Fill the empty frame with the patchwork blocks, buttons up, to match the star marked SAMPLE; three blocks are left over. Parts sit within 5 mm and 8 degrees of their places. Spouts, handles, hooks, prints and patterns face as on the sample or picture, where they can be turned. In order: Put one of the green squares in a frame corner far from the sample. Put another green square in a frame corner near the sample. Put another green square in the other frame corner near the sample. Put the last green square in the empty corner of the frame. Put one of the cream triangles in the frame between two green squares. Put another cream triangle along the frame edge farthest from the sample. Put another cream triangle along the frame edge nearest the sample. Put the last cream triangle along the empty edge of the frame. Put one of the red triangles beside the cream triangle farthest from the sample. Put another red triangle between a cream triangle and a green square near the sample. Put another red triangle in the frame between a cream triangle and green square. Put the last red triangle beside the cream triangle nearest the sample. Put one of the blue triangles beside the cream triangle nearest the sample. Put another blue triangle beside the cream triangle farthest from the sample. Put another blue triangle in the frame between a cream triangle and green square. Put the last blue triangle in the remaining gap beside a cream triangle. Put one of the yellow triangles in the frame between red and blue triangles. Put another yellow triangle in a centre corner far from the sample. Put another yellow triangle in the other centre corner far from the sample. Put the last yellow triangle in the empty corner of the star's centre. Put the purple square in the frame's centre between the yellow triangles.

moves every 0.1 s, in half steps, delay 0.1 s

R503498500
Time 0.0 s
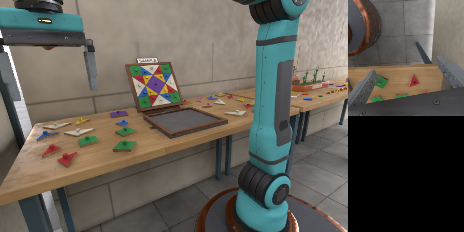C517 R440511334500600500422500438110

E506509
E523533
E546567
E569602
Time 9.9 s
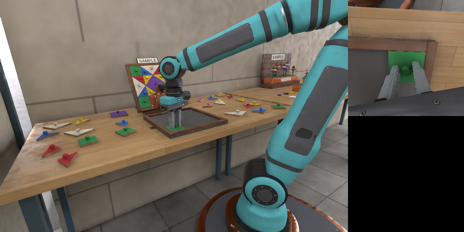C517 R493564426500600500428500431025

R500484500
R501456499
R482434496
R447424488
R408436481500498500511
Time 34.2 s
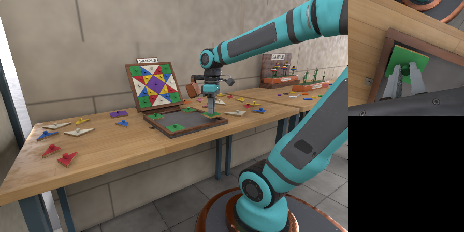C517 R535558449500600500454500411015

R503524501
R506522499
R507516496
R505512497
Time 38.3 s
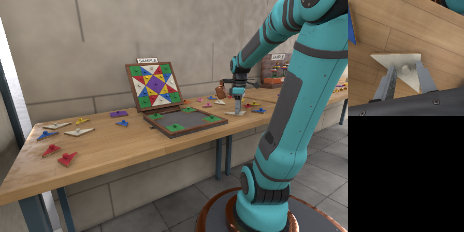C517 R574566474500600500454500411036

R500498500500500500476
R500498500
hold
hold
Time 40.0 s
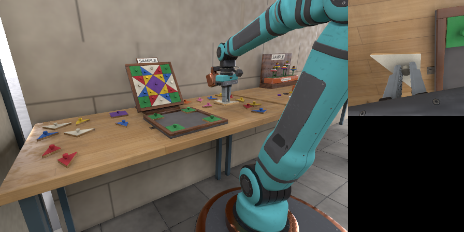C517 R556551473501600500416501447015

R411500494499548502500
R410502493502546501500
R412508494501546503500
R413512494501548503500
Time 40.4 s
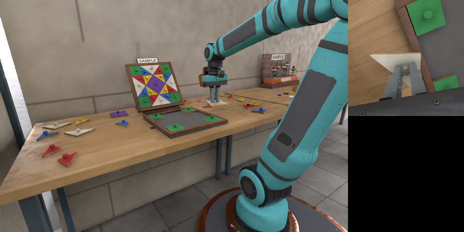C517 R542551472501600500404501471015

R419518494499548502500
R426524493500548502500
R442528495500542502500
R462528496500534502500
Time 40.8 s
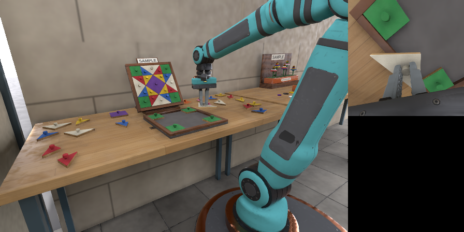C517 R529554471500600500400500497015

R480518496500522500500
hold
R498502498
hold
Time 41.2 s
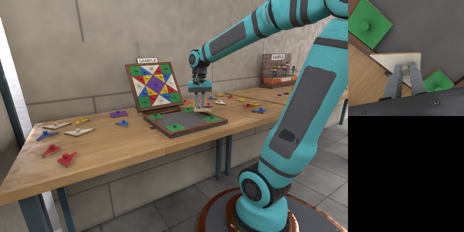C517 R525557471500600500400500510015

hold
R502508498
R502518498500498500500
R500526498
R500526498
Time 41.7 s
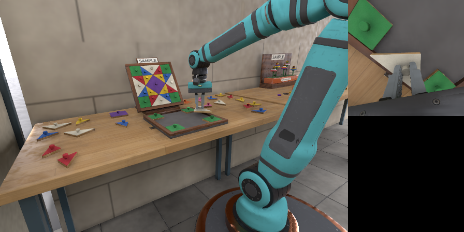C517 R525559471500600500400500510015

R502522500
R506518499
R506512501
R504508502
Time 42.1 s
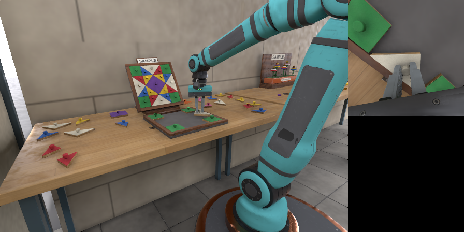C517 R525563471500600500400500509015

hold
hold
hold
R500500498500500500510
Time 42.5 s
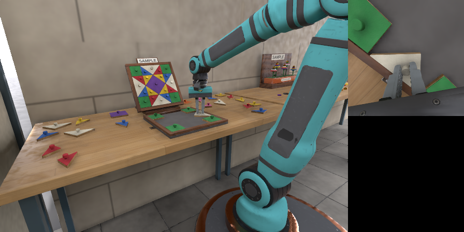C517 R525564471500600500400500509015

hold
hold
hold
R502484498500498502500
R502458498500494502500
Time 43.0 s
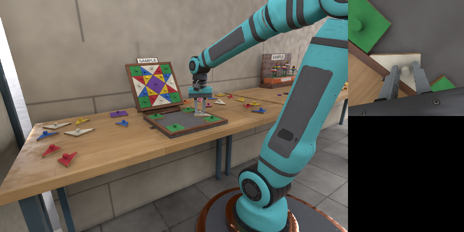C517 R525564471500600500400500509025

R511436513500486500500
R527424540500474500500
R546436573500464500511
R560456599500458500500
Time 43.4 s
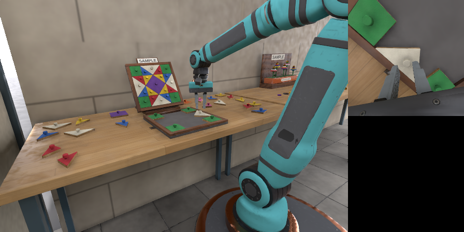C517 R527556473500600500400500503025

R571476612500458500500
R576490617502456498500
R577496619502456498500
R579498621502456498500
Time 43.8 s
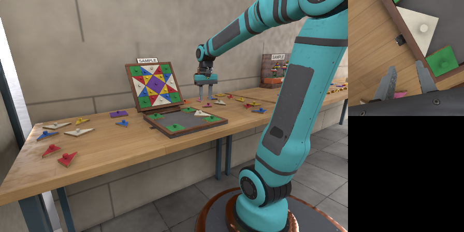C517 R537551490499600499402499479036

R578498622501456498500
R578498622500456500500
R577500621500456500500
R577504620503456499500
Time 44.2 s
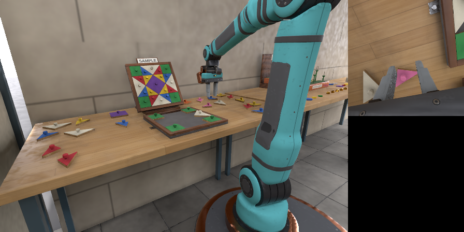C517 R549551509500600500410500456036

R575514619501456498500
R571528614501456498500
R561544598501460498500
R547554571501466498500
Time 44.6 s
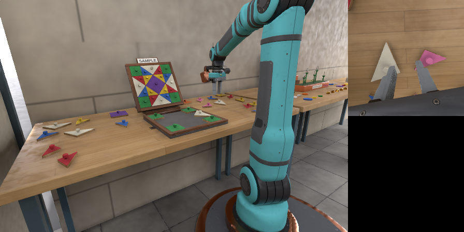C517 R561553529500600500424499435036

R529548542501474499500
R515530519
hold
R500502500
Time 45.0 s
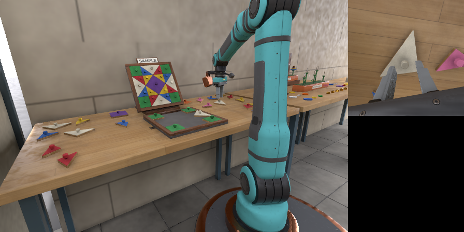C517 R567561539500600500436500423036

hold
hold
hold
hold
R499496496
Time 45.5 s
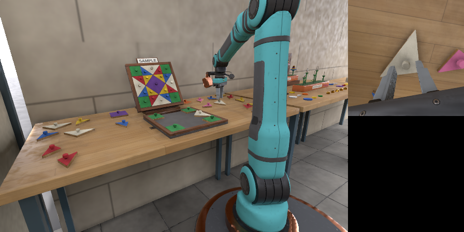C517 R568561539500600500436500423036

hold
hold
R499510498
R500524500
R500530500
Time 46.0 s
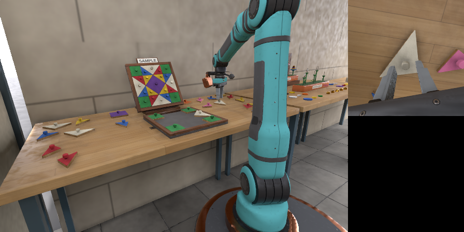C517 R567562539500600500436500423036

R500526500501500502500
hold
hold
hold
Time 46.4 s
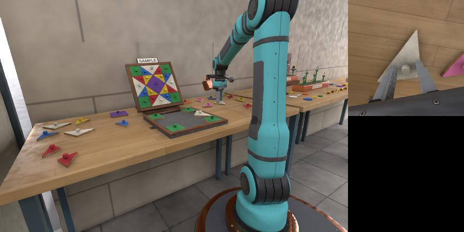C517 R567566539500600500436500423036

R500498497500500500476
hold
hold
hold
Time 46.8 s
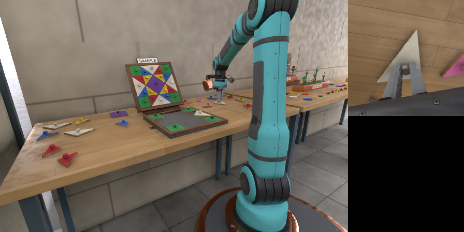C517 R567566539500600500436500423015

R500494497
R500472497500502500500
R498446494500506500500
R485422473502516499500
R472412445502526499500
R456428414500532500500
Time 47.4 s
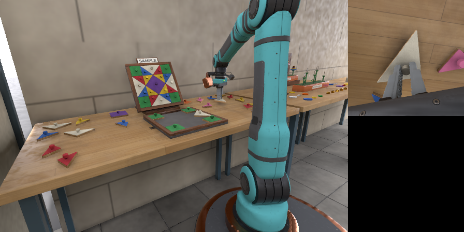C517 R567560538500600500434500425015

R446450391500534500500
R439476378500536500500
R436488373500536500500
R434494370500536500500
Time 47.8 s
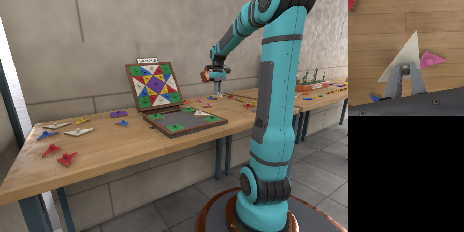C517 R559551523500600500421501438015

R435498369499534502500
R435498370499534502500
R435498371499536502500
R435498371499536502500
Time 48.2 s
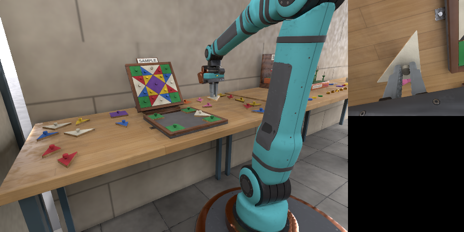C517 R549551503500600500411501455015

R436498372499536502500
R435498371499536502500
R436498372500536500500
R435498371500536500500
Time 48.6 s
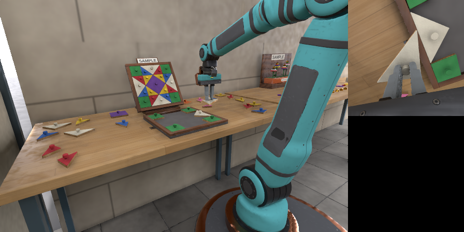C517 R538551482500600500403500474015

R435500372500534502500
R435500372500534502500
R436502372498534502500
R436508374498536502500
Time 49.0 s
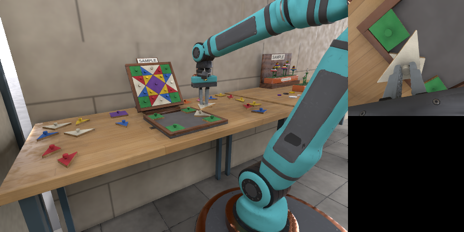C517 R527551461501600501400501494015

R438518377498536502500
R448530398498532502500
R461536423498526502500
R478530455
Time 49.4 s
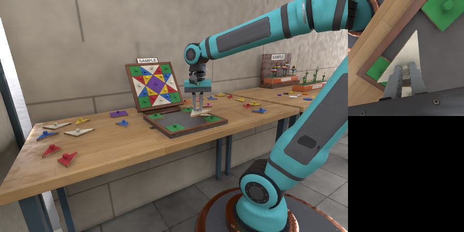C517 R518553442500600501401500514015

hold
hold
hold
R500498500500500500500
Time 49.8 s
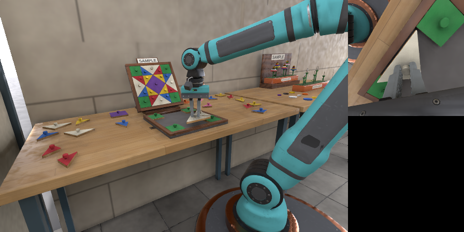C517 R515557436500600500402500520015

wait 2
R500508500
R498518500
R498526500
R500526500
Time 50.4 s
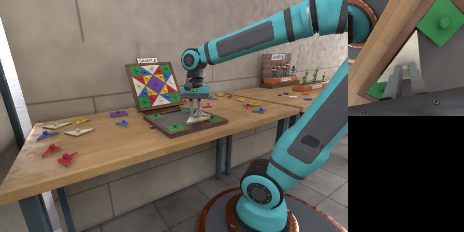C517 R515558436500600500402500520015

R502524498
R503518495
R501514496
R502508498
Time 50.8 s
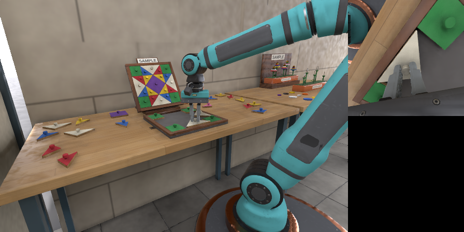C517 R515563436500600500402500520015

hold
R502500498500502500500
hold
hold
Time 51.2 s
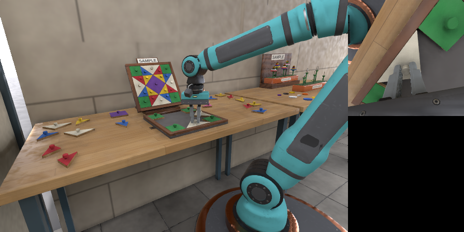C517 R515564436500600500402500520015

R500500500
hold
hold
R500500500500500500510
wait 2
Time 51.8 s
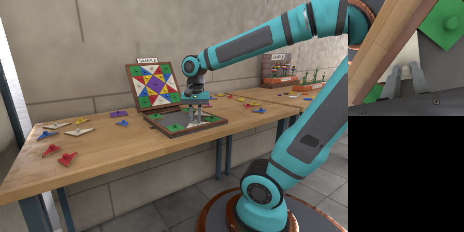C517 R515564436500600500402500521025

hold
R500494498
R500472498
R496448499
R469430498
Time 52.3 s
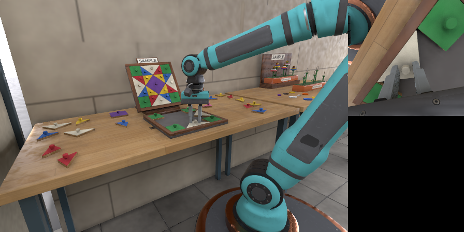C517 R515562436500600500402500521025

R436428497500498500511
R397446496
R374466496
R362486494
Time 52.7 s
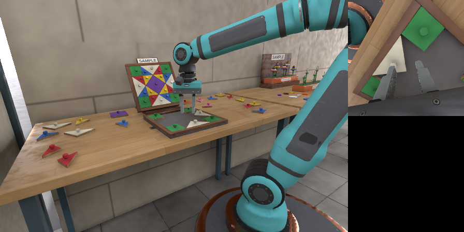C517 R504552436500600500402500520036

R360494494
R358498493500498500500
R358500495
R358500494
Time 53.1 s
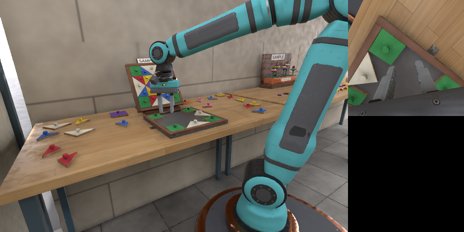C517 R485550435501600500402501520036

R360500493
R360498493498498502500
R360498495
R358500495
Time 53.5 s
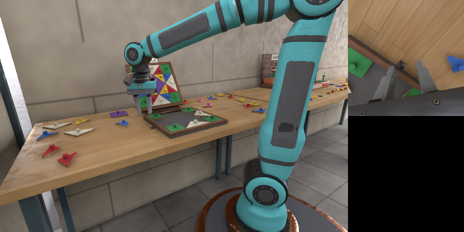C517 R459551434501600500402501519036

R358500494
R360498494
R360498494
R361498496500498502500
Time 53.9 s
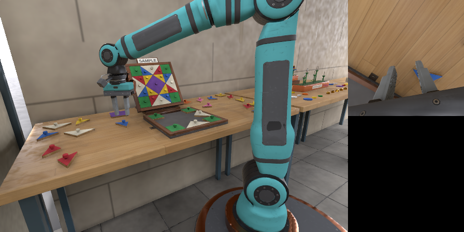C517 R436551433501600500402501518036

R361500496
R361502495
R363506494
R367520495
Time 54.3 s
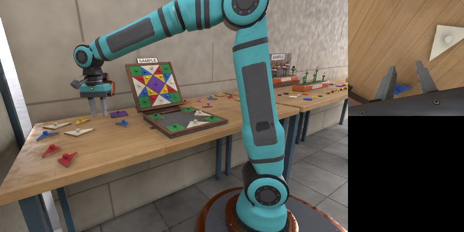C517 R413551433500600500402500518036

R375534494500498500500
R402548495
R433552498
R465540498
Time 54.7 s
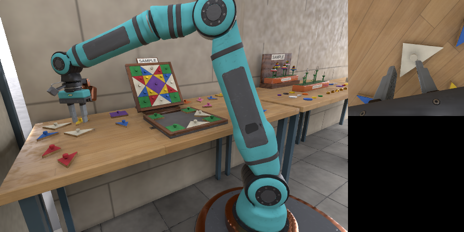C517 R393557432501600500401501517036

hold
hold
R502498500
hold
hold
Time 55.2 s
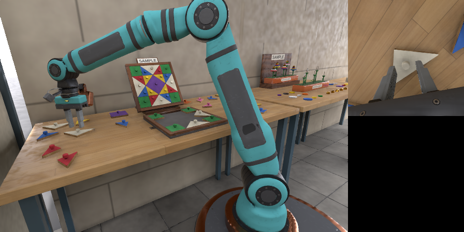C517 R390561432501600500401500517036

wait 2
R504496501
R505496503
hold
R504496501
hold
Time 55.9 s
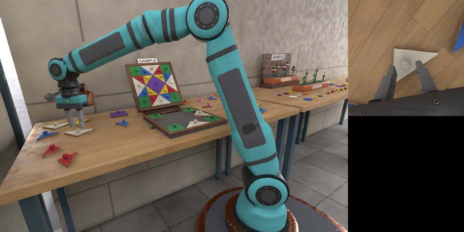C517 R390561432501600500401500517036

hold
R504512499
R504526499
R502532500
R502526500
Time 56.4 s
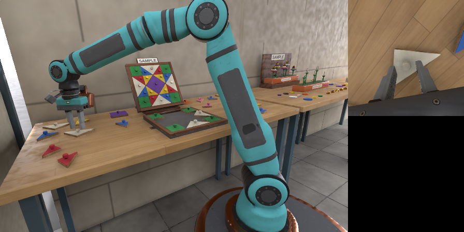C517 R390564432501600500401501517036

hold
hold
hold
R502498500500500502476
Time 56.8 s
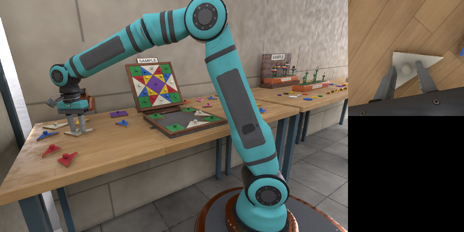C517 R390567432501600500401500517036

hold
hold
hold
R502492500
R502472500
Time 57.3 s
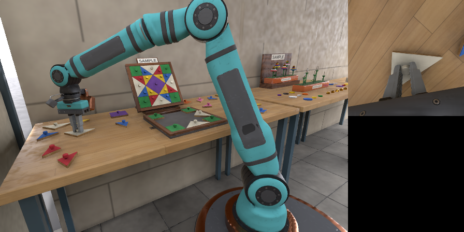C517 R390567432500600501401500517015

R507446503500498500500
R526422512500496500500
R553412524500494500500
R583426539500494500500
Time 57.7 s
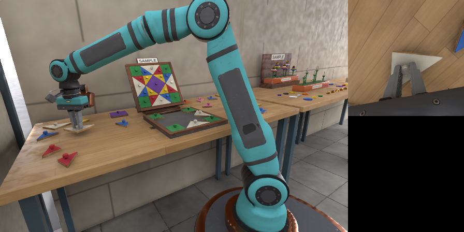C517 R391561433500600501401500516015

R607448551500494500500
R619472558500494500500
R625486560500492500500
R626494559500492500500
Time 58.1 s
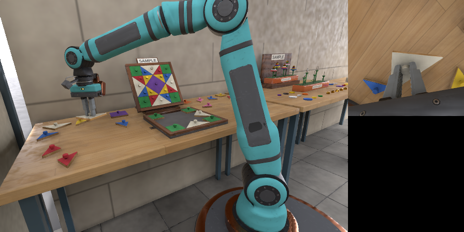C517 R406551440500600500401500513015

R628496560
R629498559500494498500
R628498560500494498500
R628498561500492500500
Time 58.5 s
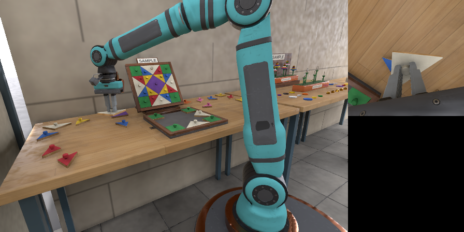C517 R426551450500600500400500509015

R627496560502492500500
R628496561502492500500
R628496561
R629498560500494498500
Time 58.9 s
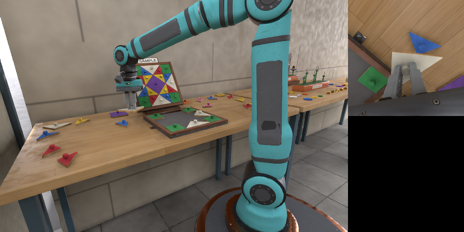C517 R446551459499600500400499504015

R628498560500494500500
R628498560500492500500
R627502560502492500500
R625508559502492498500
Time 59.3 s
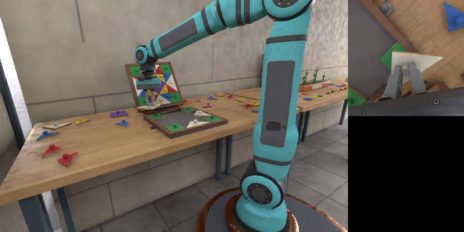C517 R467551469499600499400499501015

R620518558502494498500
R599530547502494498500
R575536536
R543528519500496498500
